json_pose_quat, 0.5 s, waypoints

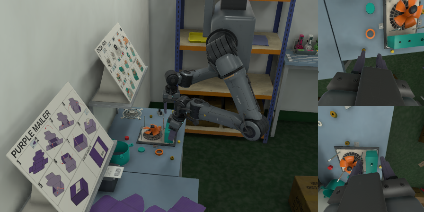R 278 -87 139, 0 1 -100, -98 -21 0, 54. L 242 146 132, 23 -10 -97, -27 -96 3, 34. Base. Camera 101 1527 1134, 13 -85 -51, -99 -15 0
{"right": {"position": [0.278, -0.087, 0.139], "rotation": [0.002, -0.779, 0.627, 0.003], "gripper": 0.054}, "left": {"position": [0.242, 0.146, 0.132], "rotation": [0.034, 0.983, -0.131, 0.121], "gripper": 0.034}, "base": [0.000, 0.000, 0.000]}

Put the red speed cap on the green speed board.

{"right": {"position": [0.283, -0.212, 0.109], "rotation": [-0.001, -0.875, 0.485, 0.001]}, "left": {"position": [0.348, 0.112, 0.090], "rotation": [0.028, 0.979, -0.167, 0.116]}}
